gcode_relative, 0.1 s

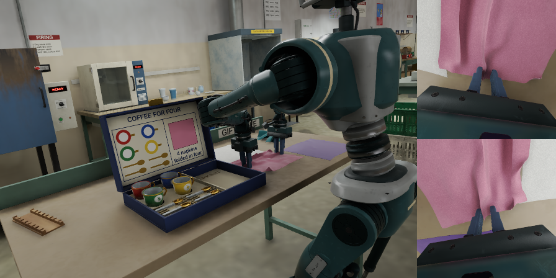R 469 -277 14, 1 9 -100, 100 0 1, 18. L 472 -49 14, 0 -8 -100, -100 0 0, 20. Base. Camera -372 860 449, 74 -63 -24, -66 -75 -10

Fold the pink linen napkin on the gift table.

T1 G91 G1 X-0.3 Y0.3 Z-0.2 A0.0 B0.0 C0.0 S13.9
T2 G91 G1 X0.0 Y0.0 Z0.0 A0.0 B0.0 C0.0 S12.8
